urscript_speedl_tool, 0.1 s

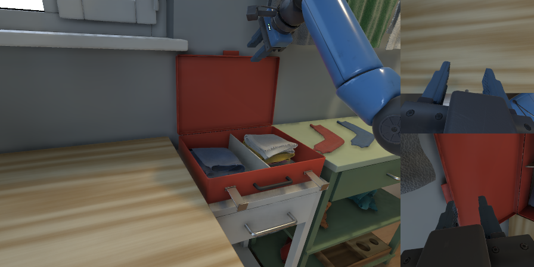R 164 42 711, -28 59 76, 23 81 -55, 37. L -157 223 20, -33 81 49, 95 29 15, 55. Base. Camera 1103, 2 41 91, 100 -5 0

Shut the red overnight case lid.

speedl(in_tool([-0.001, -0.014, 0.005, 0.03, -0.03, 0.02]), a=5) # right
rq_move(156) # right
speedl(in_tool([0.000, 0.000, 0.000, 0.00, 0.00, 0.00]), a=5) # left
rq_move(106) # left
set_base([0.000, 0.000, 0.00])
